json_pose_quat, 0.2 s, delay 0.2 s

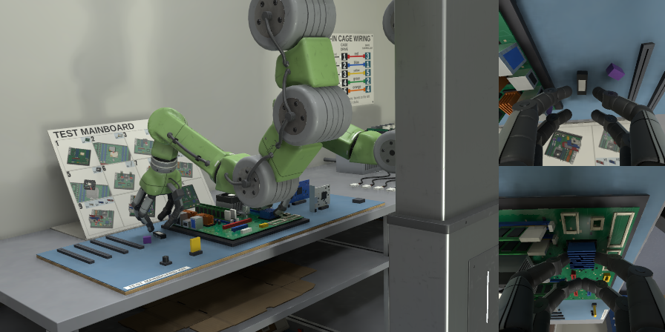R 407 -40 914, -1 39 -92, -100 -2 0, 27, tips 18 -21 146, 18 22 146, -18 5 140, -18 -5 141. L 552 185 907, 38 -6 -92, 15 99 0, 26, tips 18 21 146, 18 -21 147, -18 -22 147, -18 22 147. Base. Camera -613 969 1258, 72 -68 -16, -69 -72 -4
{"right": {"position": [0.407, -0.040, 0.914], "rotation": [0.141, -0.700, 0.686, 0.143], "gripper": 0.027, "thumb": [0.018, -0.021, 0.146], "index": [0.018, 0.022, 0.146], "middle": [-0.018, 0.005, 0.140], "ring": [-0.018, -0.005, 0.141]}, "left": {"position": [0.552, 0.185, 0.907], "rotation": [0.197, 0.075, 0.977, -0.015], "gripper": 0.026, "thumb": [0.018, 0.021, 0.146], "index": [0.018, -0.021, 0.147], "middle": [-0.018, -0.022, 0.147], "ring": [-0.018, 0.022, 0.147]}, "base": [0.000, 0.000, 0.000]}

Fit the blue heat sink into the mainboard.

{"right": {"position": [0.405, -0.040, 0.907], "gripper": 0.013, "thumb": [0.018, 0.007, 0.133], "index": [0.018, -0.016, 0.127], "middle": [-0.018, -0.014, 0.130], "ring": [-0.018, 0.014, 0.130]}, "left": {"gripper": 0.027, "thumb": [0.018, 0.022, 0.147], "index": [0.018, -0.021, 0.146], "middle": [-0.018, -0.021, 0.146], "ring": [-0.018, 0.022, 0.146]}}
